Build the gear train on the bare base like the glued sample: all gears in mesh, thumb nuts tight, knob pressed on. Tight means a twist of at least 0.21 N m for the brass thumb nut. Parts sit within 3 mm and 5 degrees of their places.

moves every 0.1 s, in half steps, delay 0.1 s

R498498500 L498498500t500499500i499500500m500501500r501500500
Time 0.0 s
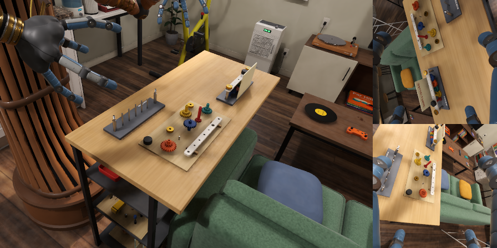C539 R449580406571555544554497416195t500390679i609500679m500609679r391500679e337623362 L506588557521574436407534509195t500610679i610500679m500390679r390500679e445615651

R495502493494500501500t500506500i494500500m500494500r506500500 L494504483504498498500t500494500i494500500m500506500r506500500
R490510481486498501500t500512500i489500500m500489500r511500500 L490514461510496497500t500488500i488500500m500512500r512500500
R487516467476498502500t500511500i489500500m500489500r511500500 L484524434516494496500t500489500i488500500m500512500r512500500
R484520456469498505500t500508500i489500500m500489500r511500500 L480530414522492496500t500492500i489500500m500511500r511500500
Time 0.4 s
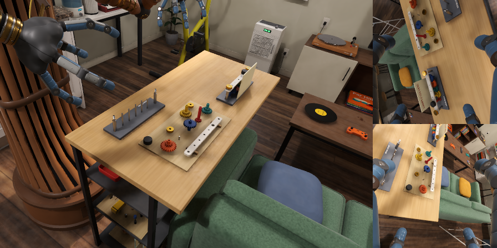C539 R448582403571559540554491417181t500400679i601500679m500601679r399500679e336622361 L505591551523577441407535509181t500600679i600500679m500400679r400500679e447614650

R482524452465498507500t500505500i489500500m500489500r511500500 L477534403525490494500t500495500i489500500m500511500r511500500e579444473
R482524452465496507500t500505500i489500500m500489500r511500500 L477534401525490494500t500495500i489500500m500511500r511500500e592436460
R482522454465496507500t500506500i489500500m500489500r511500500 L477534403525490494500t500494500i489500500m500511500r511500500e604434441
R482522454463496509500t500507500i489500500m500489500r511500500 L477534403523490492500t500493500i489500500m500511500r511500500e610432420
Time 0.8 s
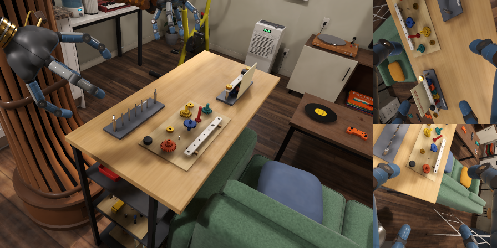C539 R445588392567570525558473423160t500408679i587500679m500587679r413500679e332617358 L501599531530586458407536509159t500592679i587500679m500413679r413500679e464603644

R482522454465496509500t500508500i489500500m500489500r511500500 L477534403523490492500t500492500i489500500m500512500r512500500e612432402
R482522454467496509500t500508500i489500500m500489500r511500500 L477534405523492492500t500491500i488500500m500512500r512500500e605434385
R482524456467496509500t500509500i489500500m500489500r511500500 L478532410521492494500t500491500i488500500m500512500r512500500e591420386
R484524456465496511500t500509500i489500500m500489500r511500500 L480532416514492495500t500491500i488500500m500512500r512500500e571392404
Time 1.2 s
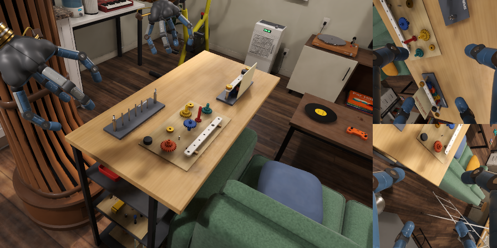C539 R442593381562578508562457435137t500418679i574500679m500574679r426500679e327611356 L497608510537590477409540509135t500582679i573500679m500427679r427500679e488587623

R482522456465496511500t500509500i488500500m500488500r512500500e471458485 L482528430500496496500t500491500i488500500m500512500r512500500e540416439
R482522456465494511500t500509500i488500500m500488500r512500500e455438482 L487520451484502497500t500491500i488500500m500512500r512500500e505490484
R482522458467494513500t500510500i488500500m500488500r512500500e463446487 L490512473478504498500t500489500i488500500m500512500r512500500e493534511
R484522460467494513500t500511500i487500500m500487500r513500500e479464492 L497504494t500488500i488500500m500512500r512500500
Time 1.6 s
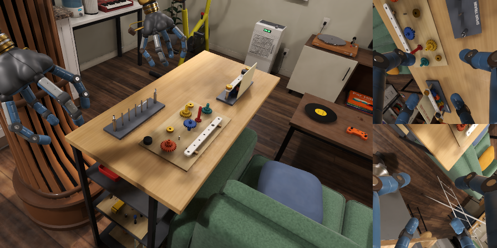C539 R438600369555583489569447450111t500429679i560500679m500560679r440500679e319603353 L494613495540588476410543506109t500570679i559500679m500442679r442500679e498573608

R486524459469494511500t500512500i487500500m500487500r513500500 L500500502t500488500i487500500m500513500r513500500
R486524455475492510500t500512500i487500500m500487500r513500500 Lt500487500i487500500m500513500r513500500
R484524454477492512500t500513500i487500500m500487500r513500500 Lt500487500i487500500m500513500r513500500
R484522458472494518500t500513499i488500499m500488499r512500499 Lt500487500i487500500m500513500r513500500
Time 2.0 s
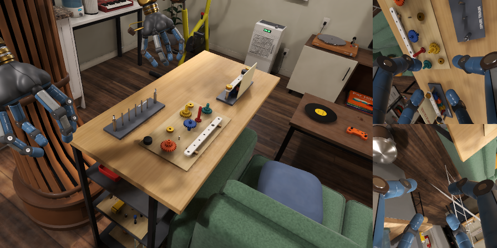C539 R435605359549583474576445467080t500444679i545500679m500545679r455500679e314598353 L494614494540587473410543505077t500554679i543500679m500457679r457500679e497576610

R487516467470496519500t500513499i493500499m500493499r507500499 Lt500487500i487500500m500512500r512500500
R492512477474498518500t500513500i495500500m500495500r505500500 Lt500487499i494500499m500506499r506500499
R495506487483500512500t500505500i499500500m500499500r501500500e509468489 Lt500487499i495500499m500505499r505500499
R496502496491500505500t500501499i493500498m500493498r507500498 Lt500499500i496500499m500504499r504500499
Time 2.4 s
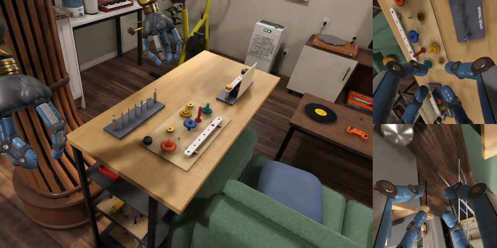C539 R432609351539582459584450480054t500461679i535500679m500535679r465500679e313592351 L494614494540587473410543505048t500537679i531500679m500469679r469500679e497576610

Rt500502500i499500500m500499500r501500500 Lt500498498i491500497m500509497r509500497
R498498504i498500499m500498499r502500499 Lt500496500i499500500m500501500r501500500
Rt500505499i496500498m500496498r504500498 Lt500496501
Rt500501500i502500501m500502501r498500501
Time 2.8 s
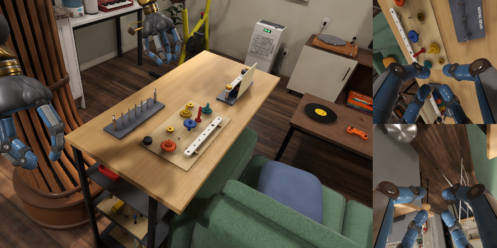C539 R432609351538582457585451481049t500463679i532500678m500532678r468500678e313590351 L494614494540587473410543505038t500532678i526500678m500474678r474500678e497576610

Rt500501499i500500501m500500501r500500501 Lt500500499i499500500m500501500r501500500
R499496506t500503499i496500499m500496499r504500499 L498498504t500496498i494500498m500506498r506500498
Rt500501501i502500501m500502501r498500501 Lt500498500i501500501m500499501r499500501
R498498504i503500501m500503501r497500501 L498498504i503500501m500497501r497500501
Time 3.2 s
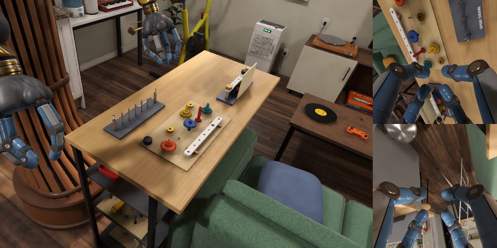C539 R432609351538582457585451481044t500466678i530500678m500530678r470500678e313590351 L494614495540587473410543505034t500529678i525500677m500475677r475500677e497576610

Lt500500501
hold
Rm500501500r499500500 L502500500
L517508490506506505500
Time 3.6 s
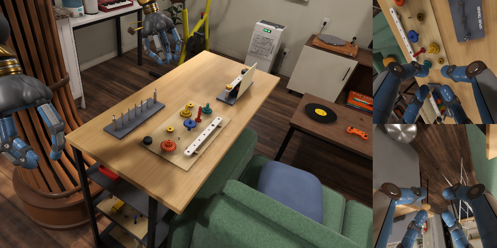C539 R432609351538582457585451481049t500465679i534500679m500534679r466500679e313590351 L494614495540587473410543505038t500529679i529500679m500471679r471500679e497576610

L536516475511512507500
L556518459515518507500
L569514450516522505500e521482452
L575508447517524508500e523476444
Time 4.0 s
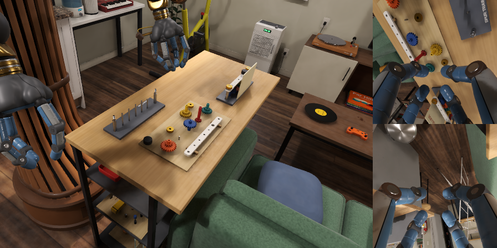C539 R432609351538582457585451481049t500465679i534500679m500534679r466500679e313590351 L504617488533592477409537518038t500529679i529500679m500471679r471500679e499575605

L575508447519526512500e524478432
L575514445519526514500e523482428
L573522449517524514500
L564540456515524513500
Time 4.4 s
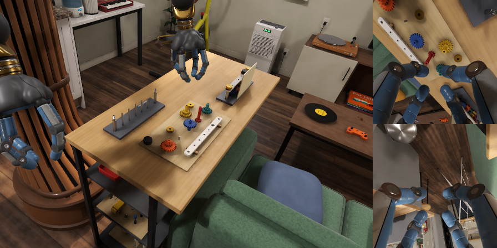C539 R432609351538582457585451481049t500465679i534500679m500534679r466500679e313590350 L520621476520597486412524540038t500529679i529500679m500471679r471500679e504570591

L552560463515526513500
L536570475515526513500e506524436
L521572486513524513500e503524448
L511562495511520511500e502520458
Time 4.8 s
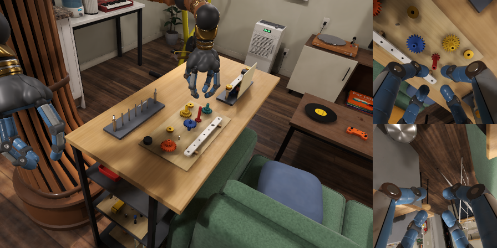C539 R432609351538582457585451481049t500465679i534500679m500534679r466500679e313590351 L531634468505600496420507559038t500529679i529500679m500471679r471500679e507573575

L502546500507514509500
L500520502
L500506504500502500500
hold
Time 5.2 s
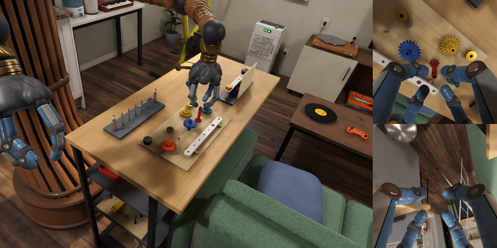C539 R432609351538582457585451481049t500465679i534500679m500534679r466500679e313590351 L531643468499600500425500566038t500529679i529500679m500471679r471500679e507577570

hold
L502518500t500497500i497500500m500503500r503500500
L506538499t500495500i495500500m500505500r505500500
L504540500t500495500i495500500m500505500r505500500
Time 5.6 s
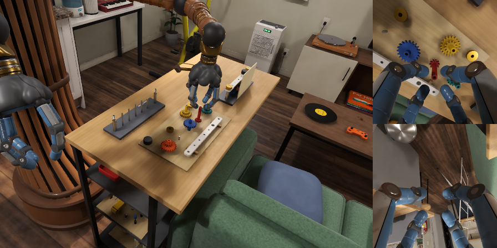C539 R432609351538582457585450481049t500465679i534500679m500534679r466500679e313590351 L532646467500600500425500566035t500527679i528500679m500472679r472500679e507578569

L500528502t500495500i495500500m500505500r505500500
L498514504t500495500i495500500m500505500r505500500
Lt500495500i495500500m500505500r505500500
Lt500495500i494500500m500506500r506500500
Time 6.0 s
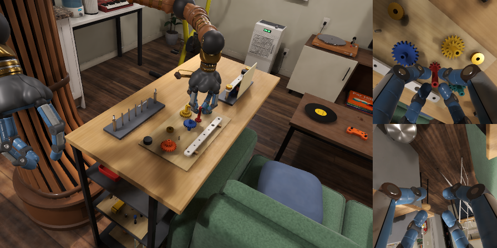C539 R432609351538582457585451481049t500465679i534500679m500534679r466500679e313590351 L532651467500600500425500566022t500520679i522500679m500478679r478500679e506582569

Lt500495500i494500500m500506500r506500500
Lt500495500i494500500m500506500r506500500
Lt500495500i494500499m500506499r506500499
Lt500495500i494500499m500506499r506500499
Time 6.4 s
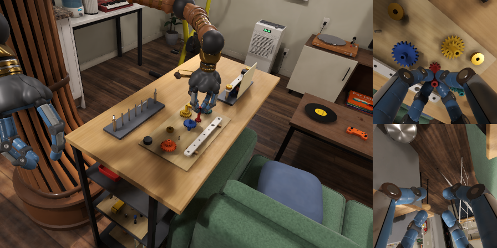C539 R432609351538582457585451481049t500465679i534500679m500534679r466500679e313590351 L532651467500600500425500566010t500515679i515500680m500484680r485500680e506582569

L500496502t500498499i496500498m500504498r504500498
L500488502t500495496i492500495m500509495r508500495
L498478502t500492494i488500492m500513492r512500492e503482494
L498462504i487500492m500513492r513500492
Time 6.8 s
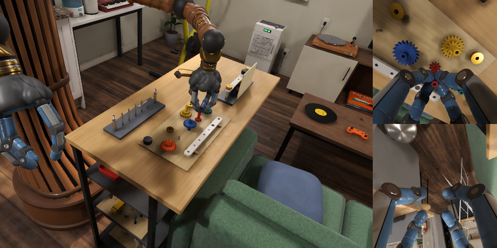C539 R432609351538582457585451481049t500465679i534500679m500534679r466500679e313590351 L532650467500600500425500566008t500513679i514500679m500486679r486500679e506581569

L500454504i488500493
L500468504
hold
hold
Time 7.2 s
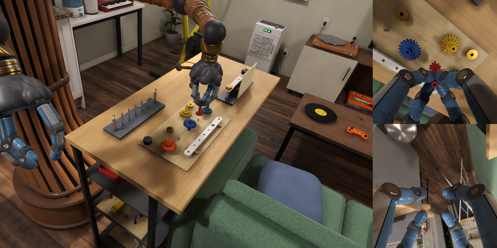C539 R432609351538582457585450481049t500465679i534500679m500534679r466500679e313590351 L532643467500600500425500566007t500513678i513500679m500487679r487501679e507577569

hold
L496482504495506493500
L489466505489512485500
L477454510486516481500
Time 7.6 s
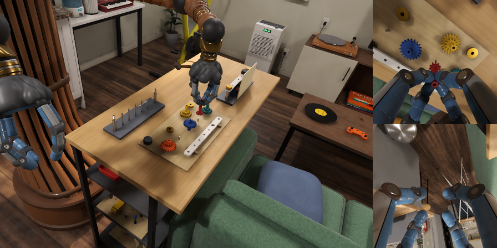C539 R432609351538582457585451481049t500465679i534500679m500534679r466500679e313590351 L532640467503600497427504568007t500513678i513500679m500487679r487501679e507576570

L467448513484520476500e495484554
L458452516484520474500i489501494m501512494r512499494e493484558
L450462515484520474500e491492555
L444470517484520474500e489500553
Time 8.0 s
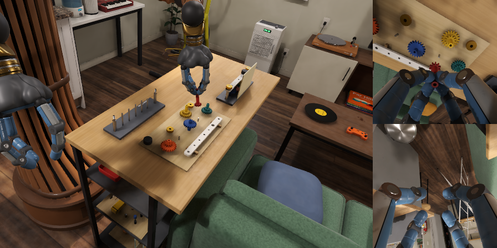C539 R432609351538582457585450481049t500465679i534500679m500534679r466500679e313590351 L525630469520597484441525576007t500513678i513500679m500486679r487500679e506573583

L442474519486520475500e489496553
L440478519492520477500
L438482518497520484500
L438486514505520494500
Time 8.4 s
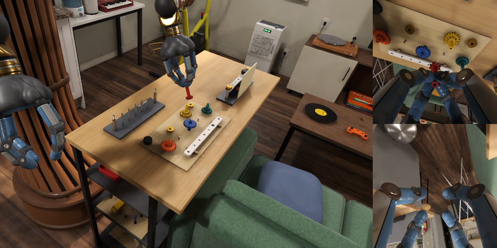C539 R432609351538582457585451481049t500465679i534500679m500534679r466500679e313590351 L512624472535590472459541582007t500513678i513500679m500487679r487500679e503571594

L440488515514520503500
L440492515519520510500e508468481
L440494515521520514500
L440496515523520516500
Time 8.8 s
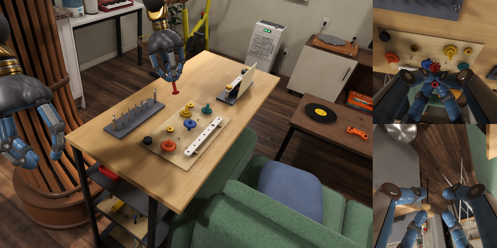C539 R432609351538582457585451481049t500465679i534500679m500534679r466500679e313590351 L499623475529593476472532591007t500513678i513500679m500487679r487500679e504566593

L440500515522520518500
L440506517520520518500
L442510515520520518500
L449516513520522520500e507500469
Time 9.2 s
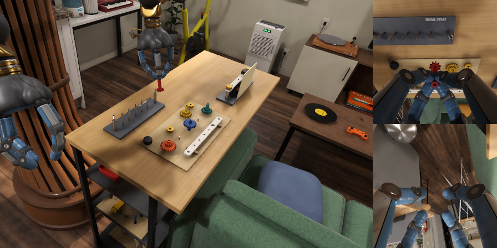C539 R432609351538582457585451481049t500465679i534500679m500534679r466500679e313590351 L485623479515598488484515598007t500513678i513500679m500487679r487500679e505563587

L455522510518522520500
L471524509515516515500
L483524506509510513500
L494514503505506509500
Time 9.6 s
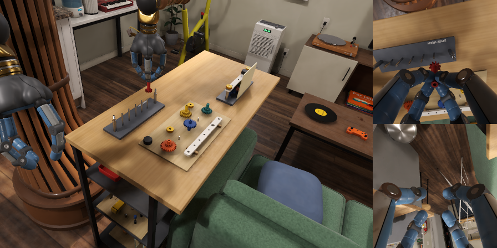C539 R432609351538582457585451481049t500465679i534500679m500534679r466500679e313590351 L476628481501600499497501600007t500513678i513500679m500487679r487500679e506564581

L498504502502502502500
hold
hold
L500510504496498498500
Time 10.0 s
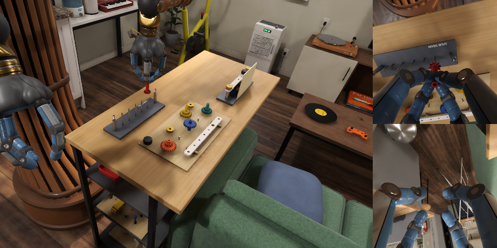C539 R432609351538582457585451481049t500465679i534500679m500534679r466500679e313590351 L476630480499600500499500600007t500513678i513500679m500487679r487500679e506566580

L499522506
L499524506496498498500
L498520504
L498516502
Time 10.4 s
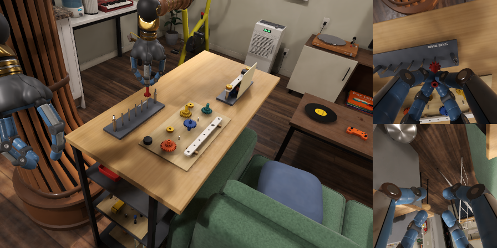C539 R432609351538582457585451481049t500465679i534500679m500534679r466500679e313590351 L476634481501600498497502600007t500513678i513500679m500487679r487500679e506569582

L498512502
L500512502
L500514502
Lm501513493r512499493
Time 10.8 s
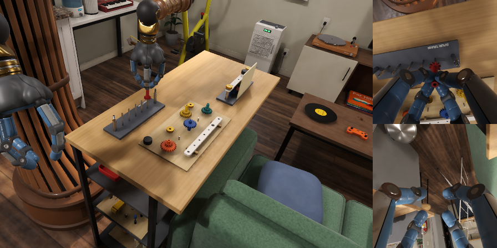C539 R432609351538582457585451481049t500465679i534500679m500534679r466500679e313590351 L476638481501600498497502600007t500513678i513500679m500487679r487500679e506571582

hold
hold
L498528504e498512498
L500556504e498524502
